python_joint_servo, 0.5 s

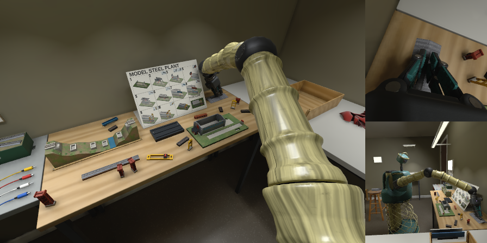R joints 114 24 8 51 123 58 90, 977 -637 44, 9 -54 -84, -99 -16 0, 13. Torso joints 531. Base. Head -22 38. Camera 131 -33 573, 73 -30 -61, -38 -93 0
arm.servo_j([1.996, 0.414, 0.144, 0.895, 2.149, 1.010, 1.570])
arm.gripper.move(0.013)
torso.move(0.531)
base.move(0.000, 0.000, 0.000)
head.move(-0.385, 0.657)

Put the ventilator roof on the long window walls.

arm.servo_j([2.051, 0.418, 0.155, 0.891, 2.148, 1.063, 1.536])
arm.gripper.move(0.008)
